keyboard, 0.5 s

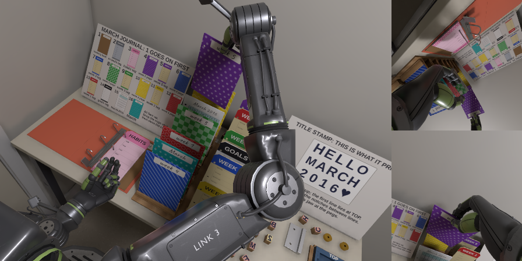R 154 378 598, -13 94 31, 47 -22 86, 0, tips 17 42 124, 24 54 125, 7 52 125, -9 40 58, -21 40 52. L -123 666 382, 38 -59 71, -35 -81 -48, 31, tips 15 -24 125, 23 -70 125, 7 -70 125, -10 -40 66, -21 -39 60. Base. Camera 824, 15 77 62, 98 -19 0

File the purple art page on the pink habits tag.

R> a86 r39 s40 k8 j8 index 0 1 0 ring 0 1 -1 little 0 1 -1 L> d7 r34 w1 i19 q2
